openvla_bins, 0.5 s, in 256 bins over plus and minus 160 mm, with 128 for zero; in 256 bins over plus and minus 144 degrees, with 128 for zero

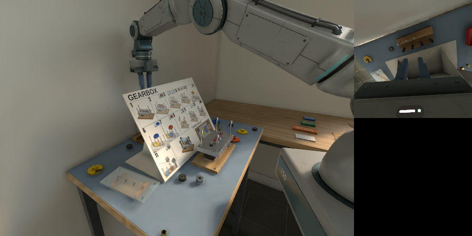R -135 -127 718, 1 93 36, 74 -25 62, 23. Base. Camera 1231, -1 -93 -37

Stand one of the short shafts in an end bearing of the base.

119 185 170 128 120 125 53 128 128 128
